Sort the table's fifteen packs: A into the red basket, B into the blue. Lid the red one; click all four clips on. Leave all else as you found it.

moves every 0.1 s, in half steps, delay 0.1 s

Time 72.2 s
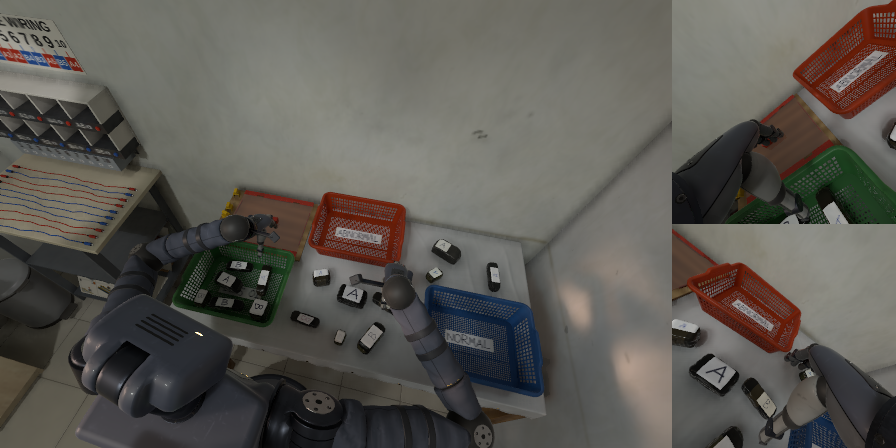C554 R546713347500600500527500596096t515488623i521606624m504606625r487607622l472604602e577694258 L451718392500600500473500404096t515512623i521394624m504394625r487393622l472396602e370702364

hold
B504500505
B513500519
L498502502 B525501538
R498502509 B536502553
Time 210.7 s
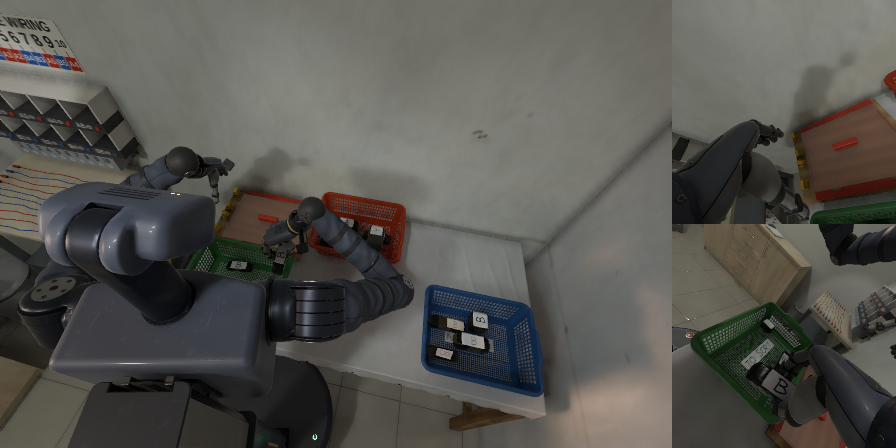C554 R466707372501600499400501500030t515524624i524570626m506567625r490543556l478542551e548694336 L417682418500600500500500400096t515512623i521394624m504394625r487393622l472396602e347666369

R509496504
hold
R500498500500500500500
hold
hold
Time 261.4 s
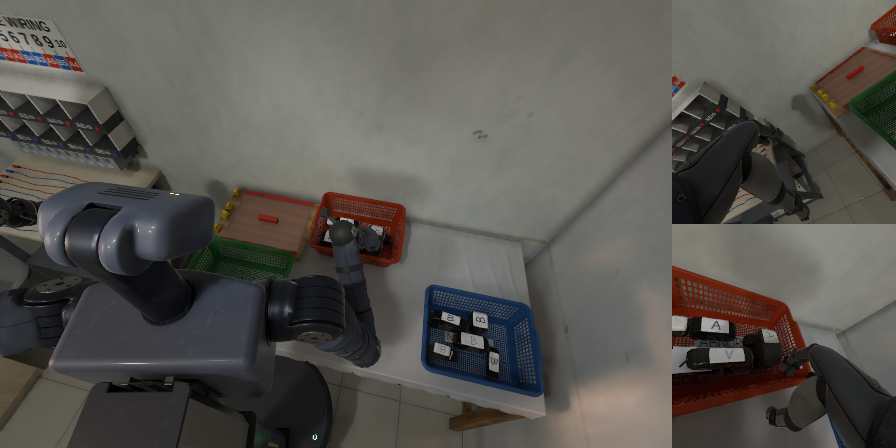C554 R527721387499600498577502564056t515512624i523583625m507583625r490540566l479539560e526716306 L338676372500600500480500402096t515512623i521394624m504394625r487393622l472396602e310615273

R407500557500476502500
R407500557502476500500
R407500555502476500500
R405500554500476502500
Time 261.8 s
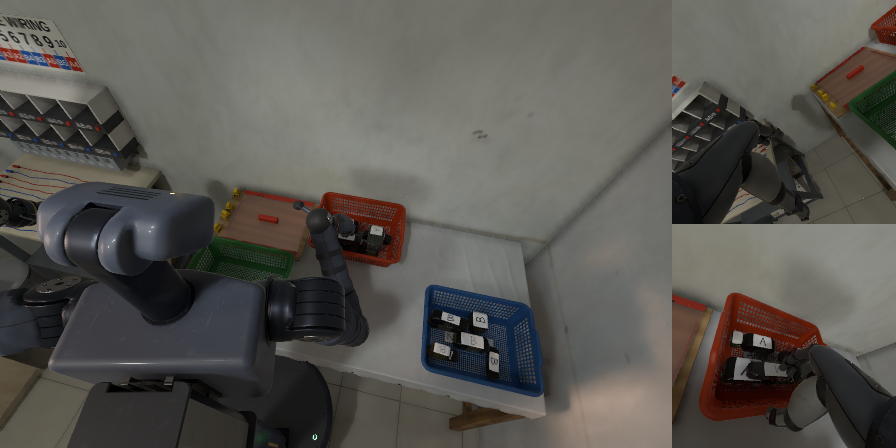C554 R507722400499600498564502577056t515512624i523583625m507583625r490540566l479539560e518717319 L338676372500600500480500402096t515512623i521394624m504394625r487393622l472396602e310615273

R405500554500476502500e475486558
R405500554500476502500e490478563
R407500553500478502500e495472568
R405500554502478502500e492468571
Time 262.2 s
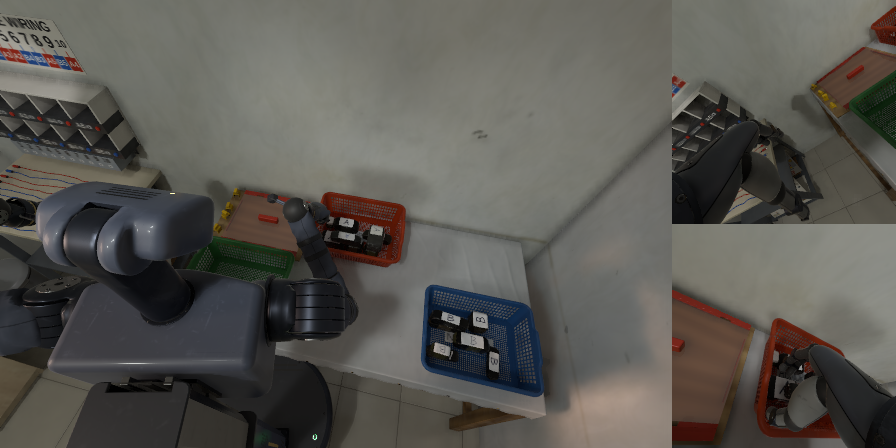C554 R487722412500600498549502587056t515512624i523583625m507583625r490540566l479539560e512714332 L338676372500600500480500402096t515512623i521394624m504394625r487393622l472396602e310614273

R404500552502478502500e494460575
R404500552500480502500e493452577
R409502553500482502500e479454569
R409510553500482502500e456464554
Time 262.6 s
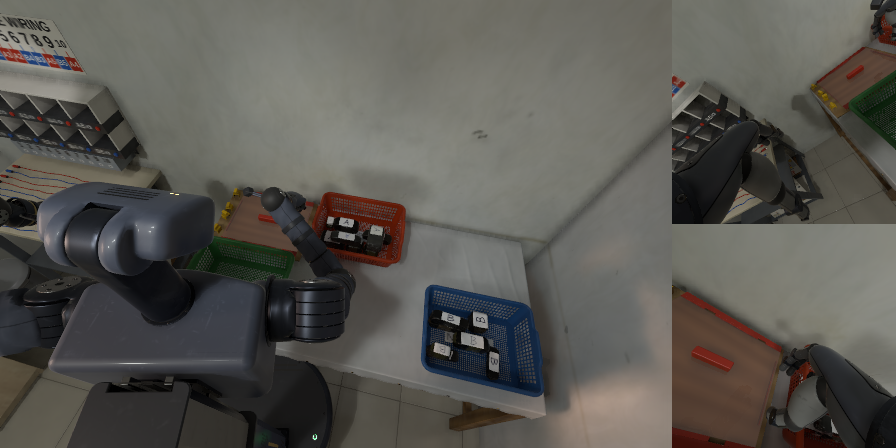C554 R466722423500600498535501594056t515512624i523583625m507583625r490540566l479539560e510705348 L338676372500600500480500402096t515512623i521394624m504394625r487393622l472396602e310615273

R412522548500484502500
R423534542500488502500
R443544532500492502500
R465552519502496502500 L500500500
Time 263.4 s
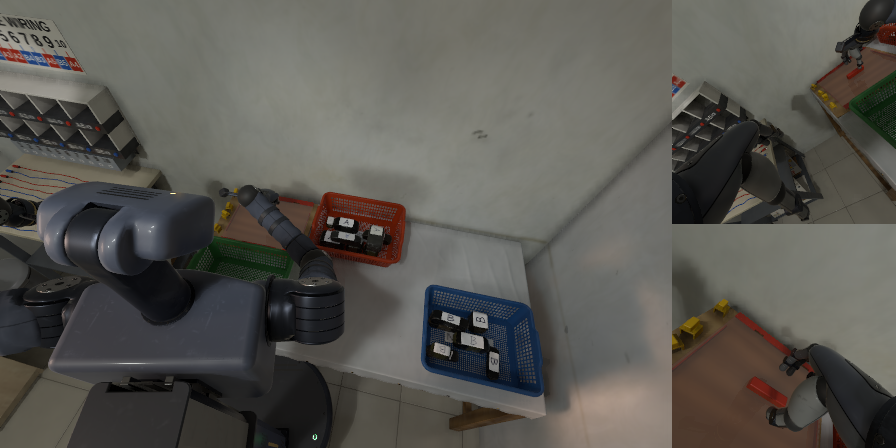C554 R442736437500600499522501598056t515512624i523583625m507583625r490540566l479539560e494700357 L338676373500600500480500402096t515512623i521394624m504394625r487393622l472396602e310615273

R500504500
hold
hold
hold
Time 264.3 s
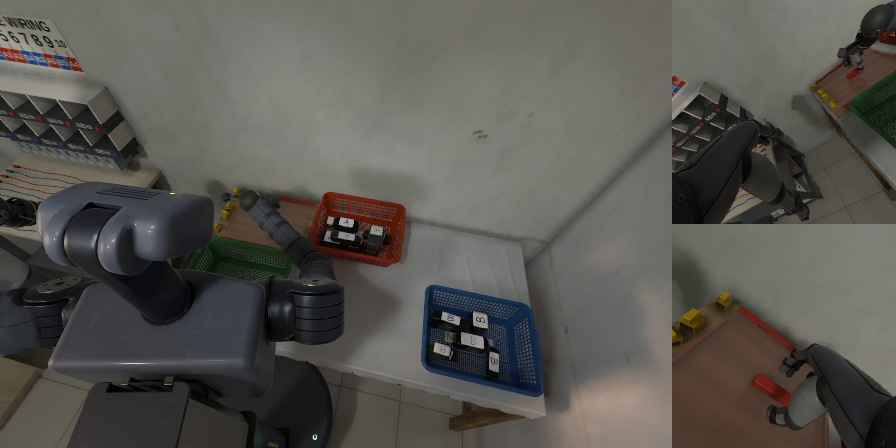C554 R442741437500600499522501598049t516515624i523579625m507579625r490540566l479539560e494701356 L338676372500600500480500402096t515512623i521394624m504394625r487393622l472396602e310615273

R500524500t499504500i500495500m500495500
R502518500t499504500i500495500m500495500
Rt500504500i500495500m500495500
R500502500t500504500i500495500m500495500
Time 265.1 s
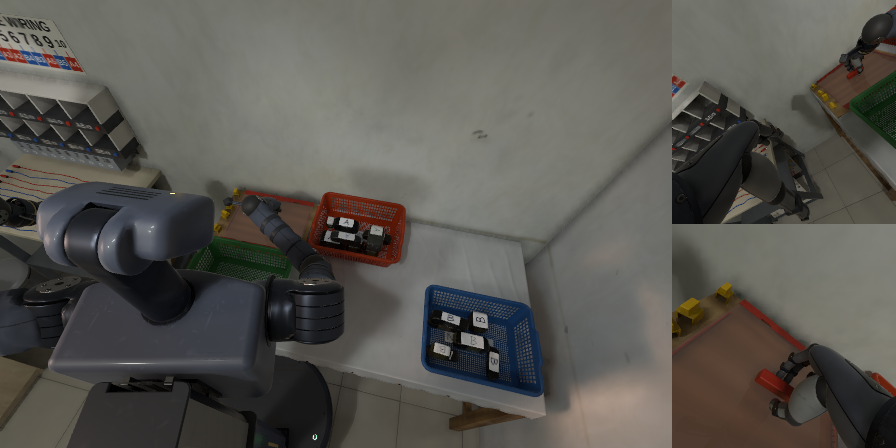C554 R442746437500600499522501598028t515524625i523566625m507567625r490540566l479539560e494702354 L338676372500600500480500402096t515512623i521394624m504394625r487393622l472396602e310615273

Rt500505500i500495500m500495500
Rt500505500i500495500m500495500
Rt500505500i500500499m500500499
Rt500505500i500501500m500501500
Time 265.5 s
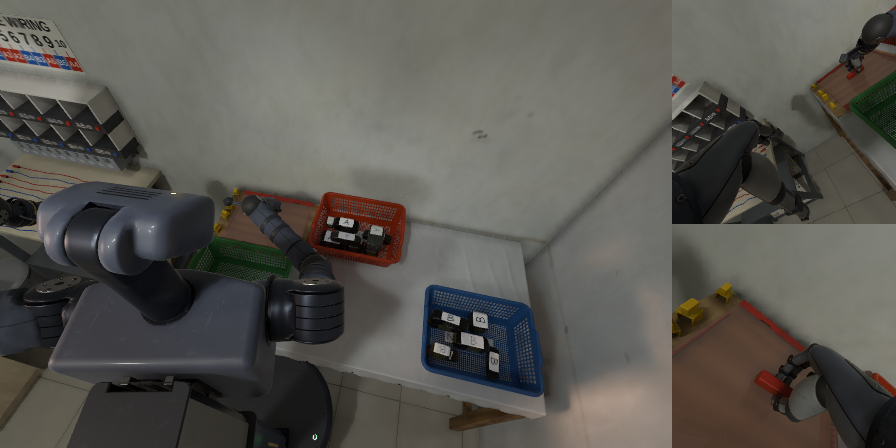C554 R442746437500600499522501598017t515530625i523561626m507561626r490540566l479539560e494702354 L338676373500600500480500402096t515512623i521394624m504394625r487393622l472396602e310615273

Rt500506498i500496499m500496499
Rt502518493i499488497m499489496r500500498l500500498
Rt503530487i498482494m499484493r500500497l501500497
Rt504533485i497482493m499483492
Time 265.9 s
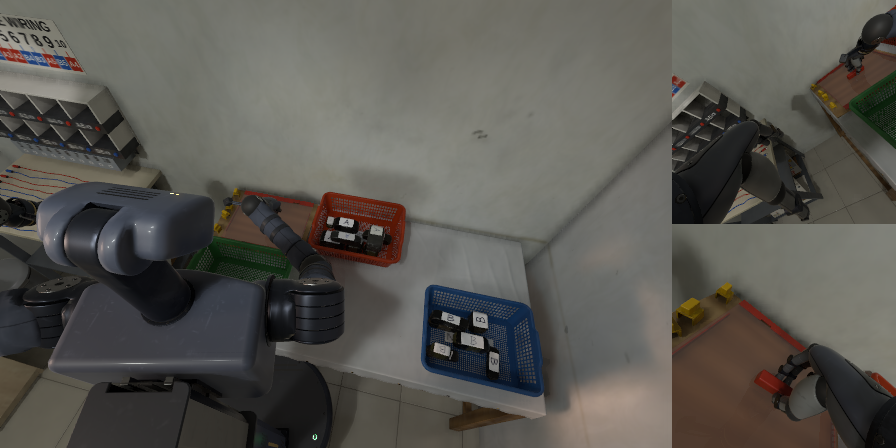C554 R442746437500600499522501598013t515532624i524560625m506560625r490540565l479539558e494702354 L338676372500600500480500402096t515512623i521394624m504394625r487393622l472396602e310615273

Rr500500497l501501497
Rt504534484r500500497
Rl500500498
Rr500500497l500500498
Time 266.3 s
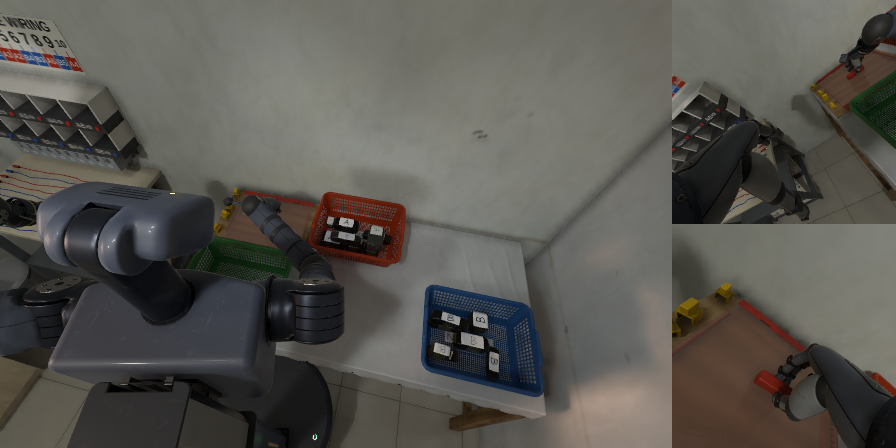C554 R442746437500600499522501598012t516533624i524559625m508559625r490540561l479540555e494702354 L338676372500600500480500402096t515512623i521394624m504394625r487393622l472396602e310615273

R500496500
R500478500t504533485r500501497l500501498
R500454500e509490513
R500430500
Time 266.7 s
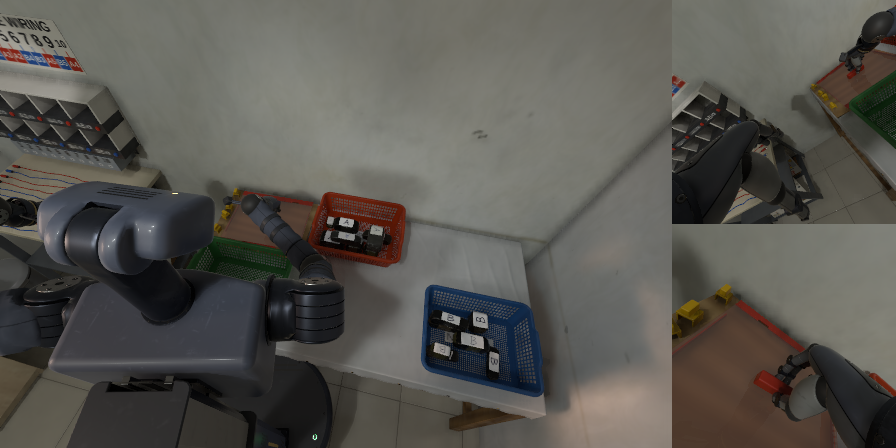C554 R442744437500600499522501598012t515533624i524559625m508560625r490541558l479540553e494702355 L338676373500600500480500402096t515512623i521394624m504394625r487393622l472396602e310615273

R502414500r499501498l500501499
R512400498
R527398495
R559416488
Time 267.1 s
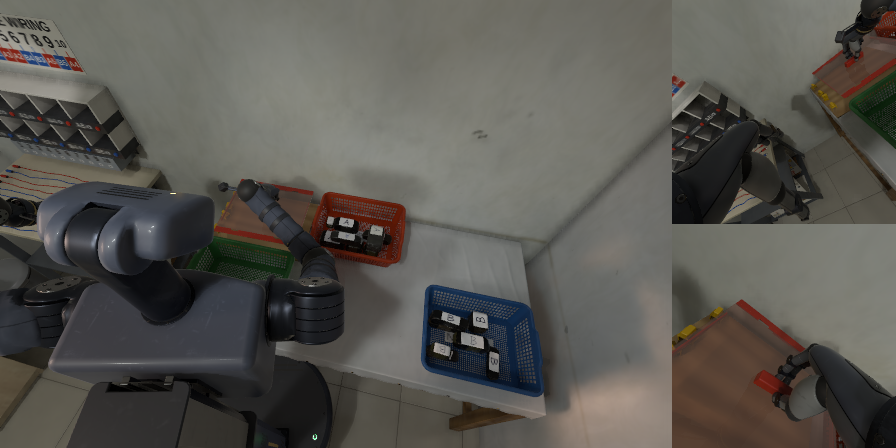C554 R444725436499600499522501598012t515533624i524559625m508560625r490542556l478542551e496698358 L338676373500600500480500402096t515512623i521394624m504394625r487393622l472396602e310615273

R586442481e578488505
R604468477498500500500e603488496
R611484476e602496480
R611494476e593504465
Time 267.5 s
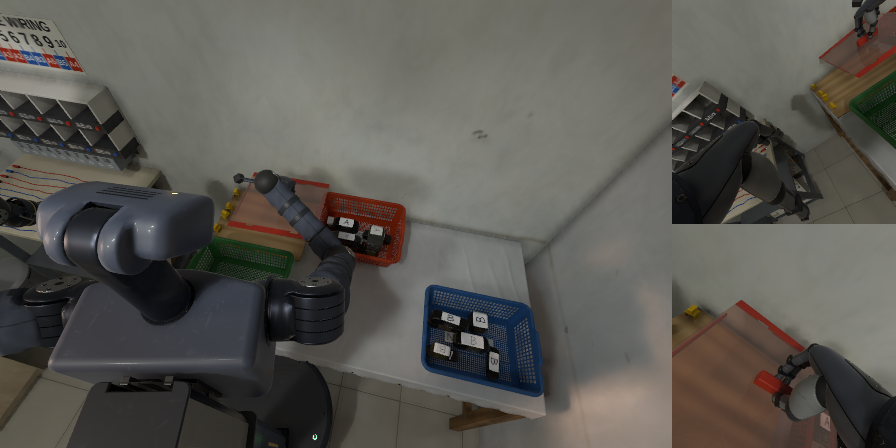C554 R462714432499600499522501598012t515533624i524559625m508560625r490542556l478542551e511696359 L338676373500600500480500402096t515512623i521394624m504394625r487393622l472396602e310615273

R609498474
R609498474
R611498476
R611498476498498500500t505533485m497483491r500501499l500500499
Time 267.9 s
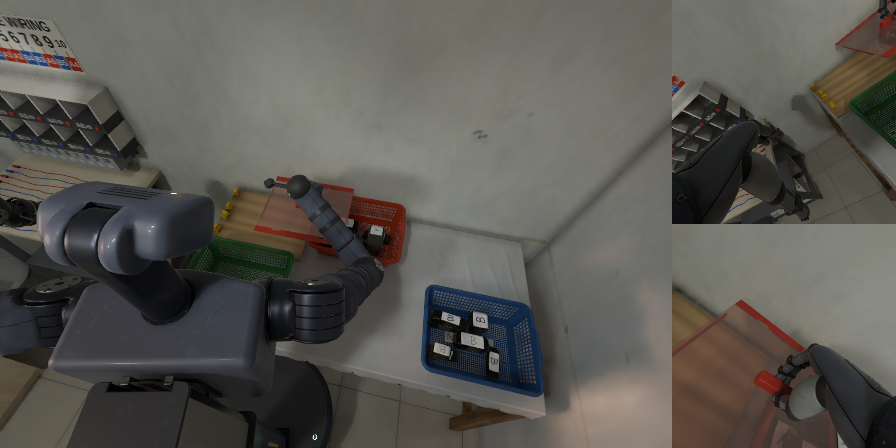C554 R486714427499600499522501598012t515533624i524559625m508560625r490542556l478542551e530697350 L338676373500600500480500402096t515512623i521394624m504394625r487393622l472396602e310615273

R611498476
R609498476
R605498475
R595498477
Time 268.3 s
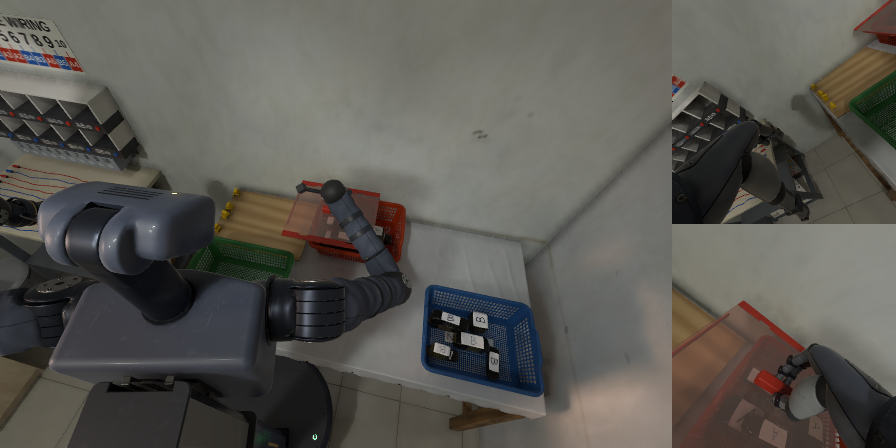C554 R510714422499600498521502598012t516533624i524559625m507560625r490543555l478542550e546694338 L338676373500600500480500402096t515512623i521394624m504394625r487393622l472396602e310615273

R586500481
R569510486
R553518489
R531524492
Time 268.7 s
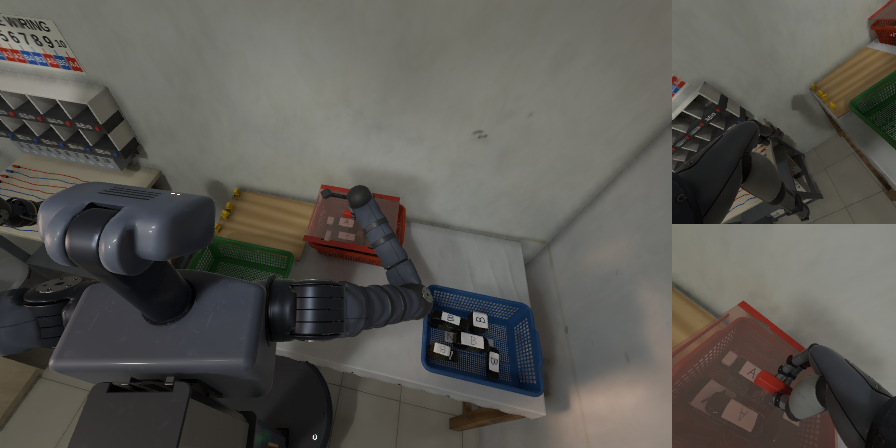C554 R527716418499600498521502598012t516533624i524559625m507560625r490543555l478542550e557690327 L338676372500600500480500402096t515512623i521394624m504394625r487393622l472396602e310615273

R513522495
R504512499500500498500
hold
hold
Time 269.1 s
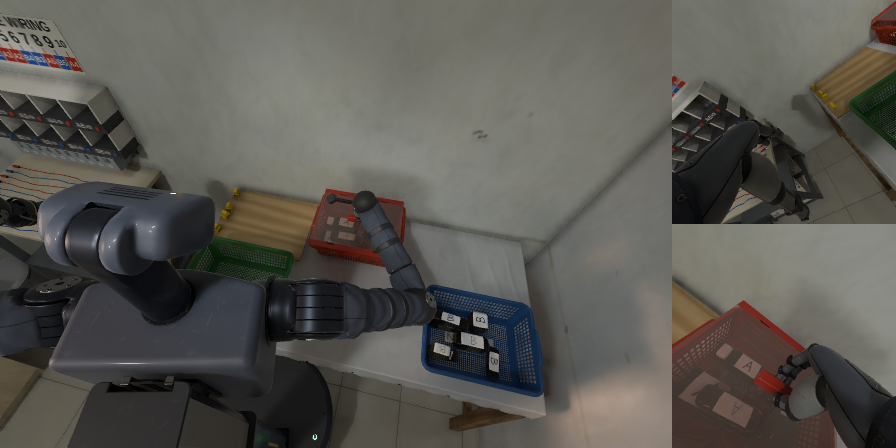C554 R530720417499600498521503598012t516533624i524559625m507560625r490543555l478542550e559689323 L338676373500600500480500402096t515512623i521394624m504394625r487393622l472396602e310615273

hold
R500498498
hold
hold
hold
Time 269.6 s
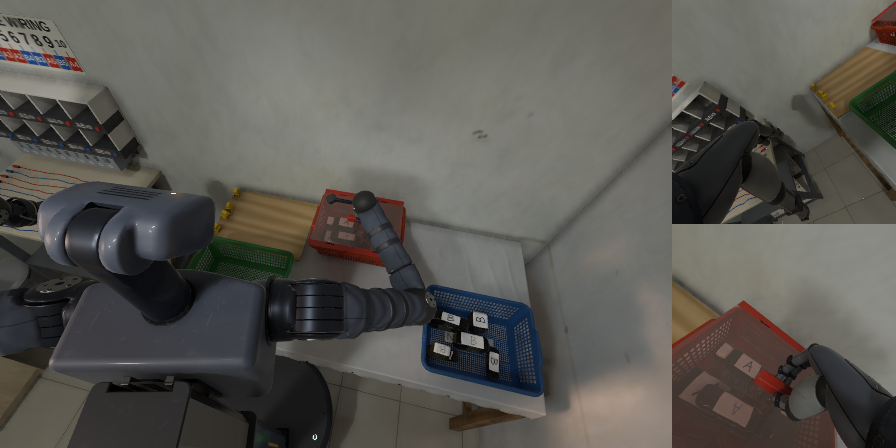C554 R530720417500600498521503598012t516533624i524559625m507560625r490543555l478542550e559689323 L338676373500600500480500402096t515512623i521394624m504394625r487393622l472396602e310615273

R500500502
R501504504
R499506506502500500500
R499506506
R499506504502502500500
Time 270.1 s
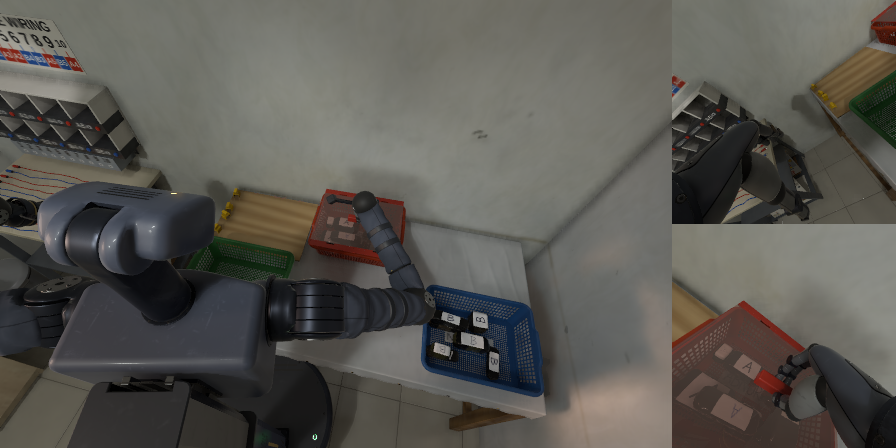C554 R530721418500600498521502598012t516533624i524559625m507560625r490543555l478542550e558690323 L338676373500600500480500402096t515512623i521394624m504394625r487393622l472396602e310615273

R501506504
R501508506502500498500
R499508506
R499506504502500500500
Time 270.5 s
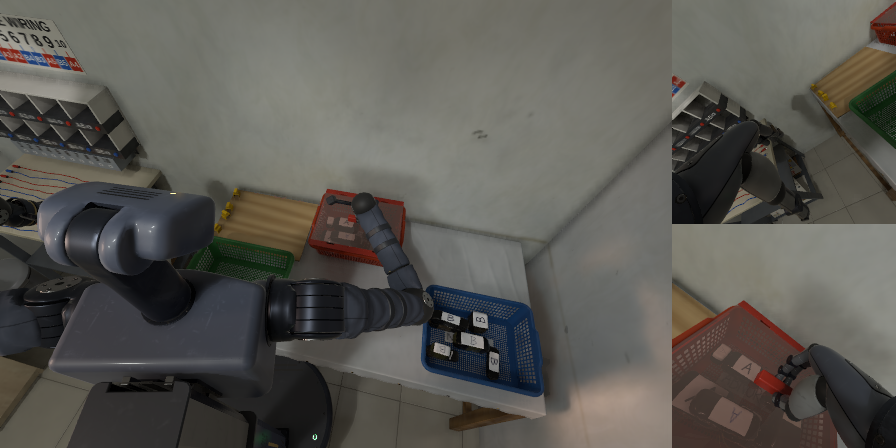C554 R530723420501600499521501598012t516533624i524559625m507560625r490543555l478542550e557691324 L338676373500600500480500402096t515512623i521394624m504394625r487393622l472396602e310615273

R500506502t505532485i496482492
R500508500
R500508498
R500508500
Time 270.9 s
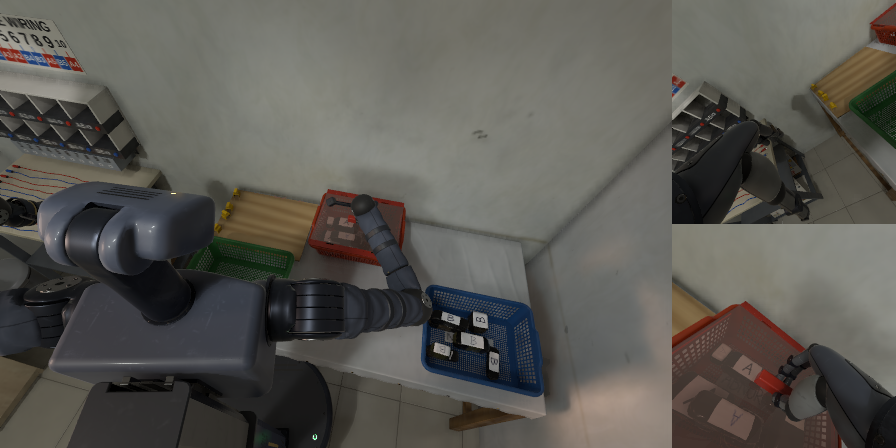C554 R530725420501600500522500598012t516533624i523560625m507559625r490543555l478542550e557692323 L338676373500600500480500402096t515512623i521394624m504394625r487393622l472396602e310615273

R500508500
R500510500
R500510498
R500510498
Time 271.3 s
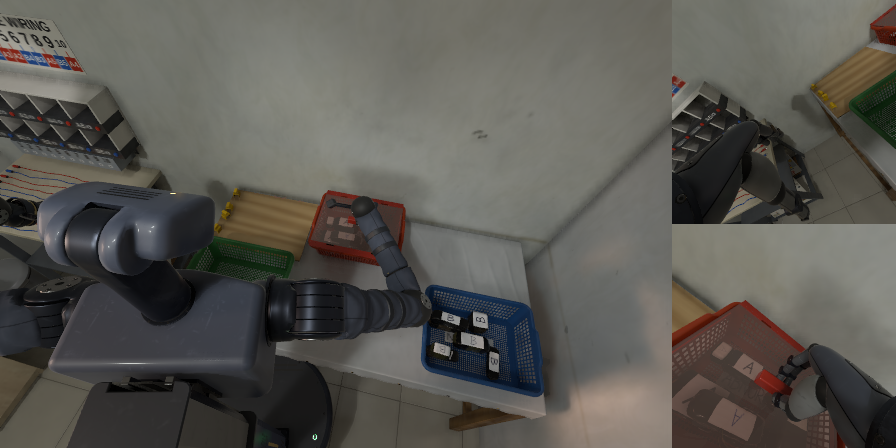C554 R530727420501600500521500598012t516533624i523559625m507559625r490543555l478542550e556692323 L338676372500600500480500402096t515512623i521394624m504394625r487393622l472396602e310615273

R500498500
hold
hold
hold
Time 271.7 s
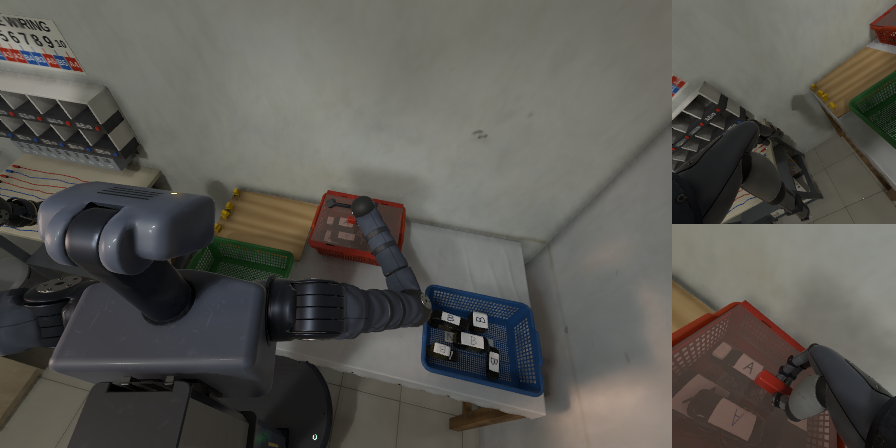C554 R530727420501600500521500598012t516532624i523559625m507559625r490543555l478542550e556692323 L338676373500600500480500402096t515512623i521394624m504394625r487393622l472396602e310615273

hold
hold
R498498492
R497498486
R496498480
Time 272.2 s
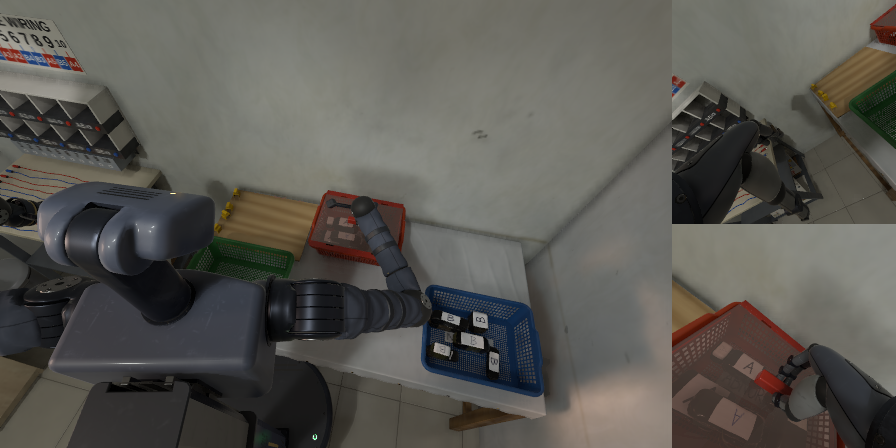C554 R530727420501600500521500598012t516533624i523560625m507559625r490543555l478542550e557692323 L338676373500600500480500402096t515512623i521394624m504394625r487393622l472396602e310615273

R495498474
R492498471
R492498471
R493498475
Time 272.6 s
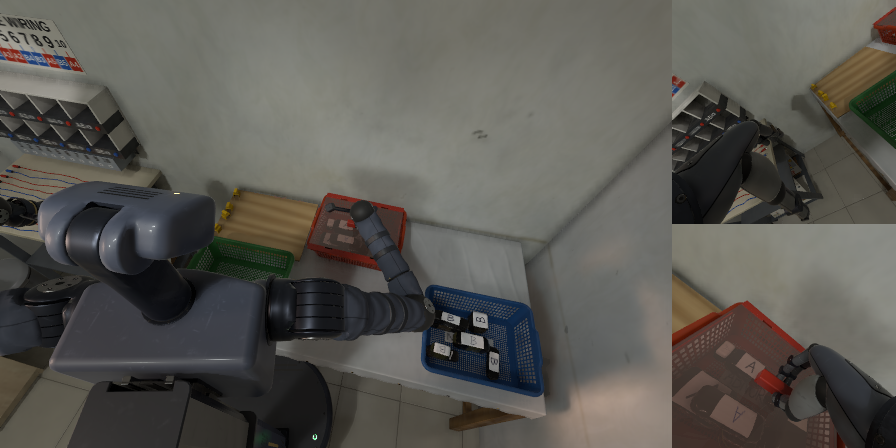C554 R529727415501600500522500598012t516533624i523560625m507559625r490543555l478542550e558692319 L338676373500600500480500402096t515512623i521394624m504394625r487393622l472396602e310615273

R496498478
R496498482t503532486
R497500484
hold
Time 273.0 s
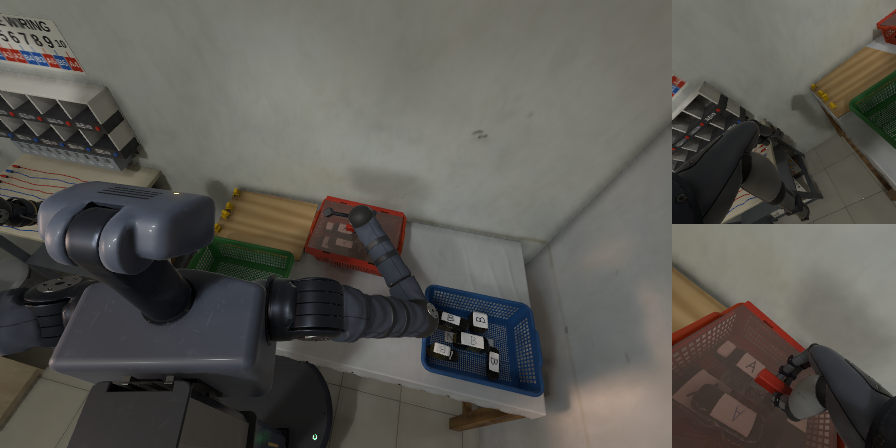C554 R528727411501600500522500598012t516533624i523560625m507559625r490543555l478542550e559691316 L338676373500600500480500402096t515512623i521394624m504394625r487393622l472396602e310615273

hold
hold
R502498502
R505498505
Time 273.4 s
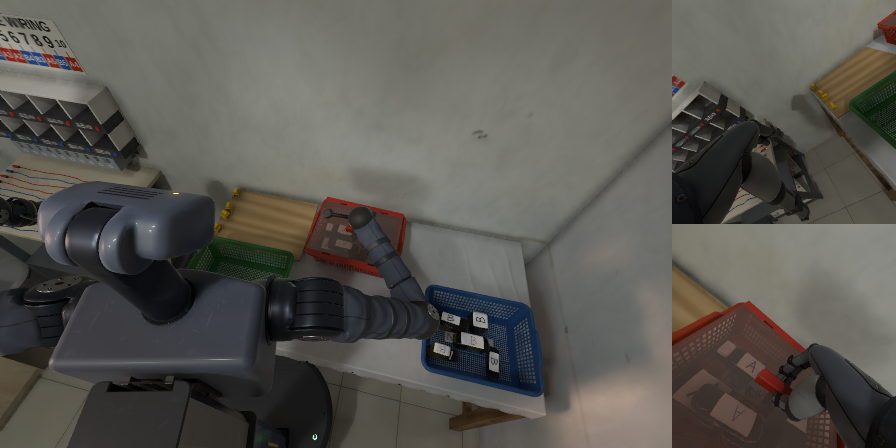C554 R528727410501600500522500598012t516533624i523560625m507559625r490543555l478542550e560691315 L338676373500600500480500402096t515512623i521394624m504394625r487393622l472396602e310615273

R505498505
hold
hold
hold
hold
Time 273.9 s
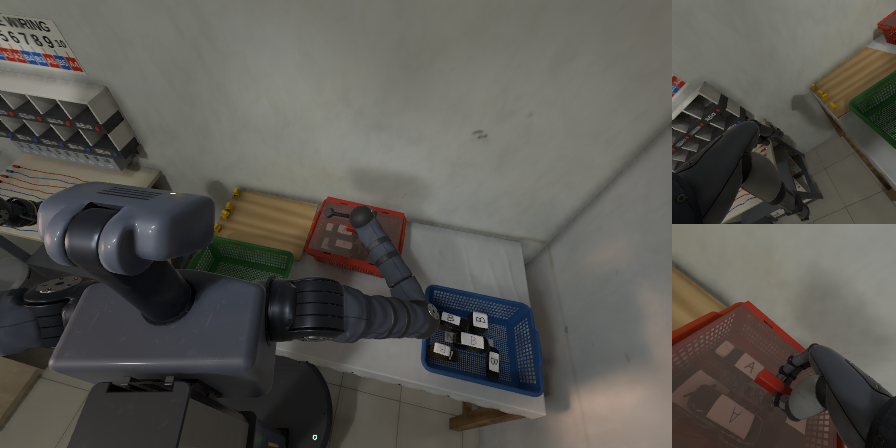C554 R529727411501600500522500598012t516532624i523560625m507559625r490543555l478542550e560691315 L338676372500600500480500402096t515512623i521394624m504394625r487393622l472396602e310615273

R500502500t501517494i499491497m499491496
Rt500499500i500499500m500499500
R500502500t500499500i500502500m500501500
Rt500498500i500503500m500503500
Rt500498500i500504500m500504500
Rt500493500i500508500m500509500r500499502l500499501
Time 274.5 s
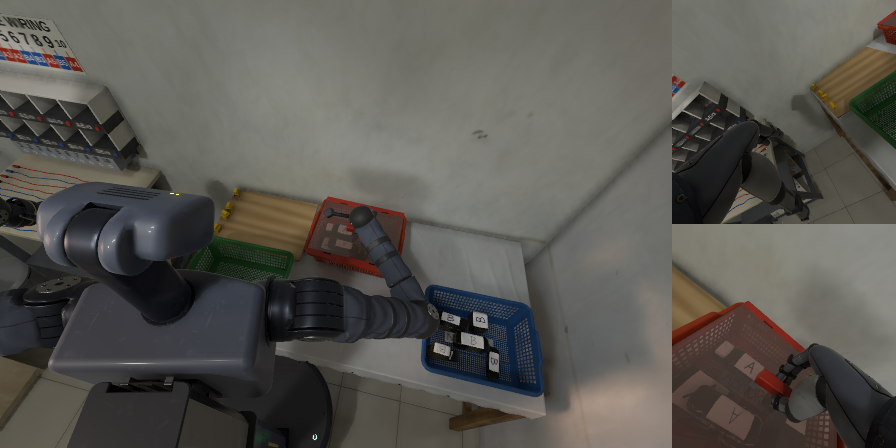C554 R529727411501600500522500598017t516529624i523562625m507561625r490543555l478542550e560691315 L338676372500600500480500402096t515512623i521394624m504394625r487393622l472396602e310615273

Rt500490500i500510500m500511500r500498506l501498505
R500496500t499492500r500499505l501499504
R500480500r500499503l501498504
R498458500t500499500r500499505l500499504
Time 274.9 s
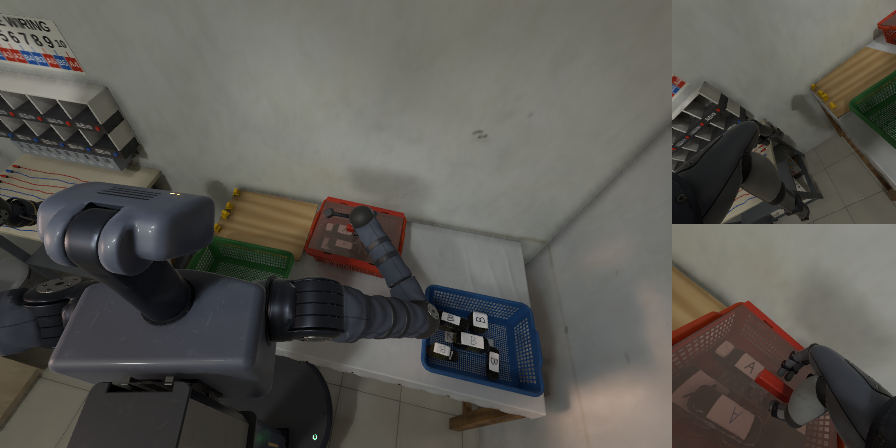C554 R528726411501600500522500598037t515520624i523572625m507572625r490541560l478540555e560691315 L338676372500600500480500402096t515512623i521394624m504394625r487393622l472396602e310615273

R487440505500492500500l500499504
R471436510500482500500r500500504l500501503
R448448516500472500500l501500502
R427466523500466500500
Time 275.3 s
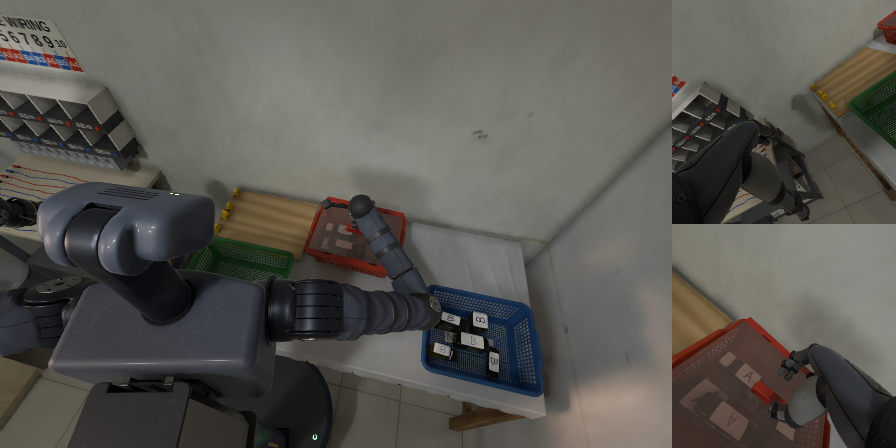C554 R524714412501600500513500599038t515520624i523573625m507573625r490540565l478539559e561688320 L338676372500600500480500402096t515512623i521394624m504394625r487393622l472396602e310615273

R418484527500464502500
R422494526500468502500
R431500522500474500500
R444502517500478500500
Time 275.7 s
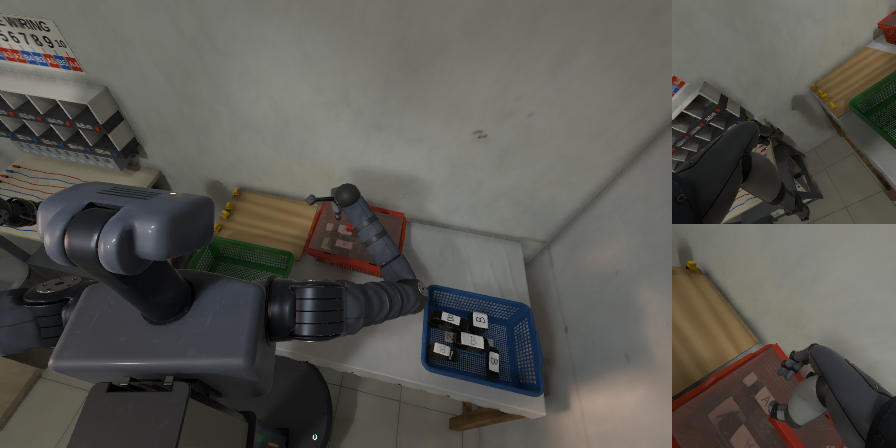C554 R507711418501600500488500599038t515520624i523573625m507573625r490540566l479539560e555690330 L338676373500600500480500402096t515512623i521394624m504394625r487393622l472396602e310615273

R462510512500486502500
R477516507500492502500
R491512504
R498504500
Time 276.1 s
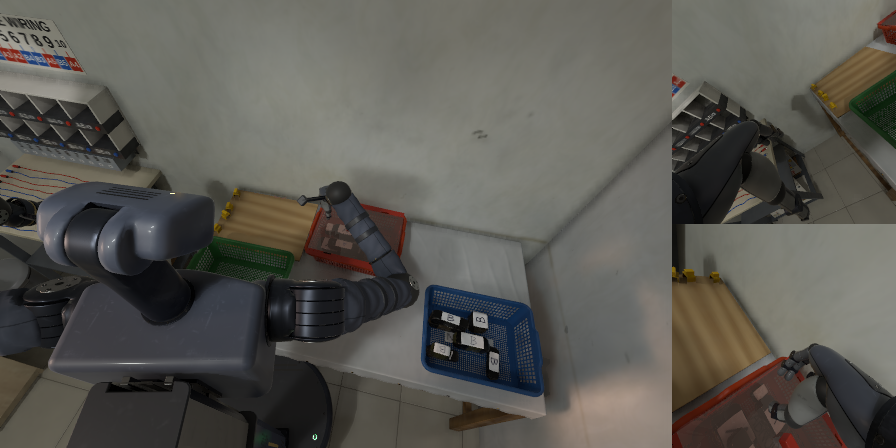C554 R500713420500600500479500598038t515520624i523573625m507573625r490540566l479539560e551692335 L338676372500600500480500402096t515512623i521394624m504394625r487393622l472396602e310615273

hold
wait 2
Rt500497501i500505501m499496498
Rt500487502i498516502m498483487
Rt499476500i495525500m499472467
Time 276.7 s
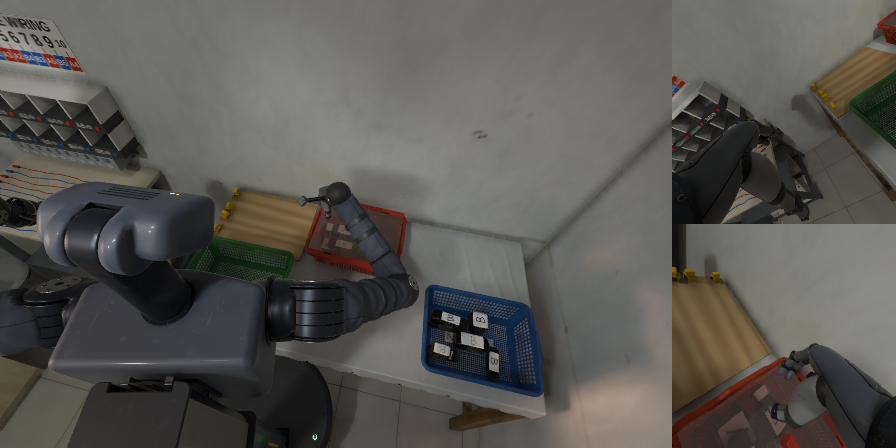C554 R500714420500600500479500598039t515519625i523574626m507572625r490540566l479539560e550692335 L338676372500600500480500402096t515512623i521394624m504394625r487393622l472396602e310615273

Rt500473498i495525497m500477459
Rt500480497i494517496m501489466
Rm501497485
Rt500497499m501499494
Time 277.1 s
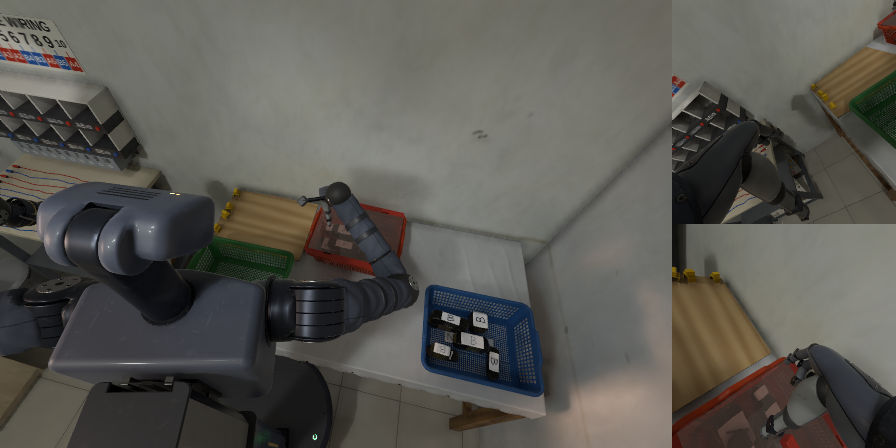C554 R500713420500600500479500598068t515491624i518603624m506544582r490540566l479539560e550692335 L338676372500600500480500402096t515512623i521394624m504394625r487393622l472396602e310615273

Rm500500497
Rm500501497
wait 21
L500502500
R500498500e501502506 L500508500e500508500
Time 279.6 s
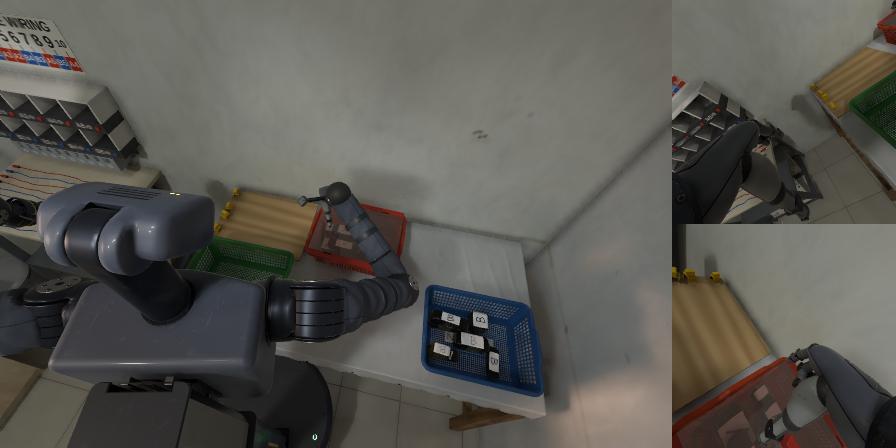C554 R500713420500600500479500598072t515488623i515606623m506544574r490540566l479539560e550692335 L338676372500600500480500402096t515512623i521394624m504394625r487393622l472396602e310615273

Re502510510 L500516500e500518500
Re502516512 L500524500e500526500
Re500520512 L500528500e500530500
Re501522514 L500534500e500534500
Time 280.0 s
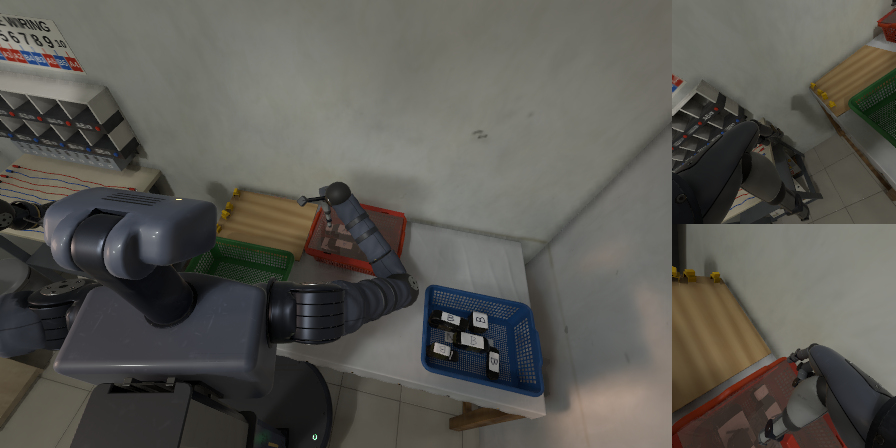C554 R500713420500600500479500598072t515488623i515606623m506544574r490540566l479539560e551694336 L338679373500600500480500402096t515512623i521394624m504394625r487393622l472396602e310618273

Re500526518 L500538500e500538500
Re500526518 L500538500e500540500
Re500526518 L500538500e500540498
Re500524518 L500536500e500538500
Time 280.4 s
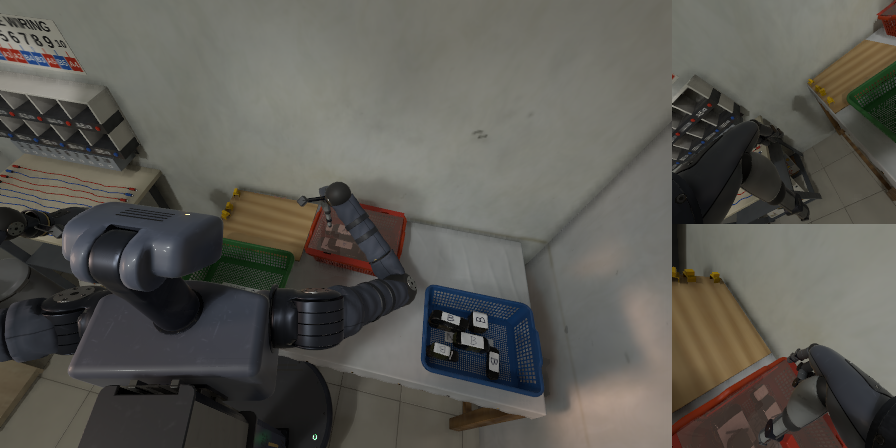C554 R500713420500600500479500598072t515488623i515606623m506544574r490540566l479539560e551699340 L338687373500600500480500402096t515512623i521394624m504394625r487393622l472396602e310626273

R500500500e499522516 L500532498e500534500
Re498516513 L500526500e500528500
R500502500e498514509 L502520500e500520500
Re499508506 L502514500e500512500
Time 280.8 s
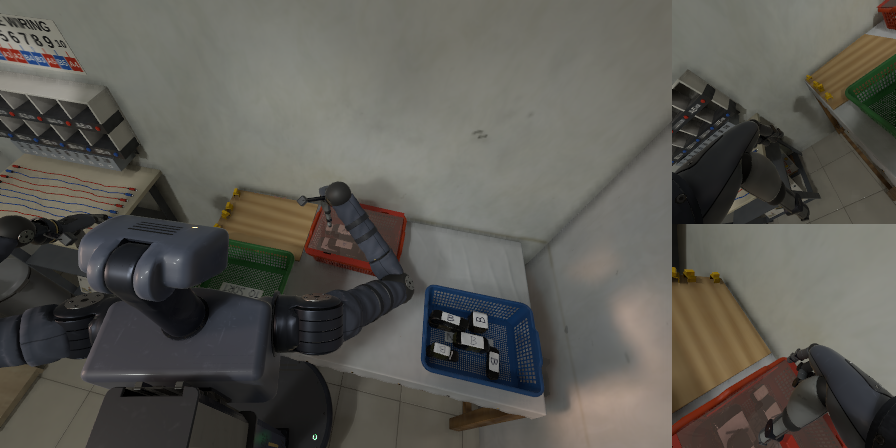C554 R500713420500600500479500598072t515488623i515606623m506544574r490540566l479539560e551704343 L338694373500600500480500402096t515512623i521394624m504394625r487393622l472396602e310633273

hold
hold
hold
hold
hold
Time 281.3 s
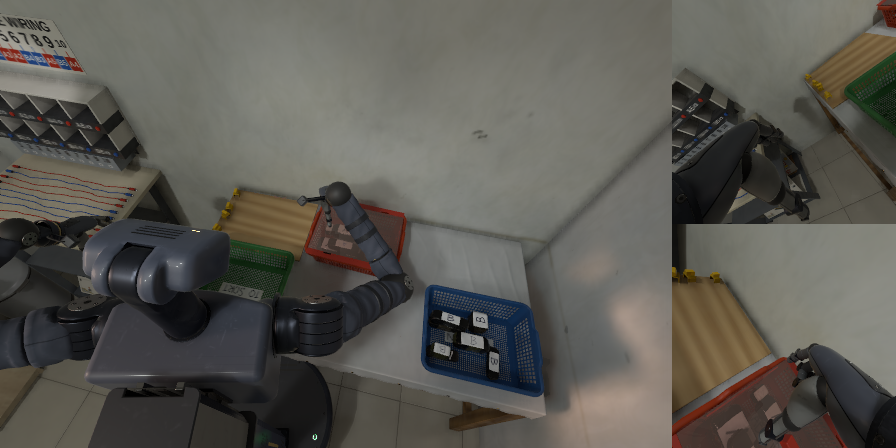C554 R500713420500600500479500598072t515488623i515606623m506544574r490540566l479539560e551705344 L338696372500600500480500402096t515512623i521394624m504394625r487393622l472396602e310635273

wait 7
R481504506500494498500t500511502i500488502
R458506513501488496500t500517501i500481502
R436510519502482491500t500515501
R423512521504476489500t500511500i500488500
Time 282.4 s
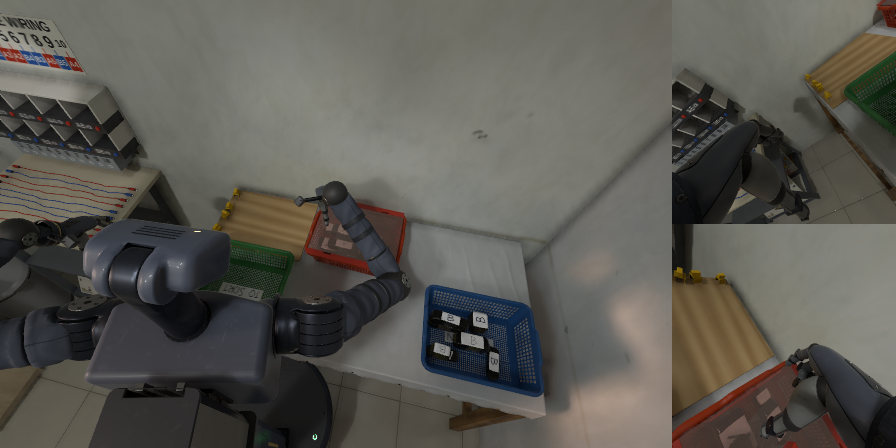C554 R496714421501600500475500597057t515497625i515595625m506544574r490540566l479539560e548706346 L338696372500600500480500402096t515512623i521394624m504394625r487393622l472396602e310635273

R413514525504470489500t500513500i500488500
R409514526506466489500t500506500i500497500
R409516526508464488500t501516499i501487499m500500498r500500498l500501498
R411514524508464490500t500503500i500496500m500499500r500500501l500501500
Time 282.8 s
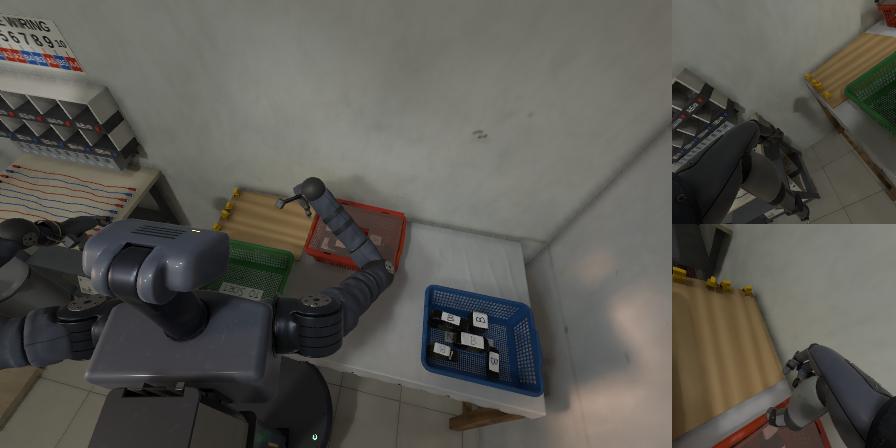C554 R478717427510599504455501589035t515512625i515580625m506544574r490540566l479539560e538706356 L338696372500600500480500402096t515512623i521394624m504394625r487393622l472396602e310635273

R415514523508466490500t500502500m500500501r500500501
R419514522508466490500t500506499i500493499m500500501r500500501l500499500
R421514522510464490500t500501500i500501500l500499500
R421514522511464492500
